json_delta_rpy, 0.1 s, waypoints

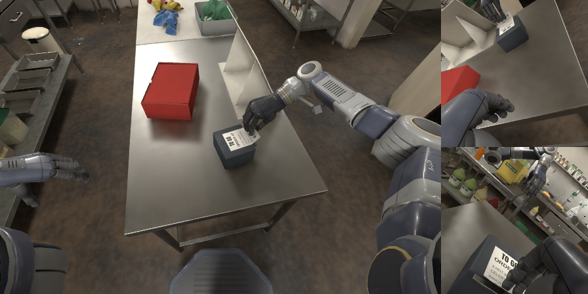R 524 -105 96, -12 33 -94, -35 87 35, 0, tips 15 38 124, 22 52 126, 4 53 125, -13 50 122, -27 49 110. L 292 396 149, 0 -1 -100, -57 82 -1, 96, tips 15 11 123, 21 -104 124, 4 -104 126, -12 -104 122, -28 -103 103. Base. Head 0 55. Camera 104 2 605, 57 0 -82, 0 -100 0

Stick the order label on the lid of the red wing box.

{"right": {"position": {"x": -3.2, "y": 7.5, "z": 28.6}, "rotation": {"roll": -0.6, "pitch": -0.4, "yaw": -0.4}, "thumb": {"thumb_x": 1.1, "thumb_y": 13.6, "thumb_z": -4.5}, "index": {"index_x": -2.1, "index_y": -12.1, "index_z": -4.3}, "middle": {"middle_x": 0.4, "middle_y": -5.1, "middle_z": -2.2}, "ring": {"ring_x": 0.4, "ring_y": -3.2, "ring_z": -1.4}, "little": {"little_x": 0.0, "little_y": -0.1, "little_z": 0.0}}, "left": {"position": {"x": 0.2, "y": -0.5, "z": 0.3}, "thumb": {"thumb_x": -0.1, "thumb_y": -1.1, "thumb_z": 0.7}, "index": {"index_x": 0.5, "index_y": -0.7, "index_z": 0.1}, "middle": {"middle_x": 0.0, "middle_y": 0.7, "middle_z": -0.2}, "ring": {"ring_x": 0.0, "ring_y": -0.1, "ring_z": 0.0}, "little": {"little_x": 0.0, "little_y": -0.3, "little_z": 0.4}}, "base": {"forward": 0.2, "left": -0.3, "turn_left": 0.0}, "head": {"pan": 0.5, "tilt": -0.4}}
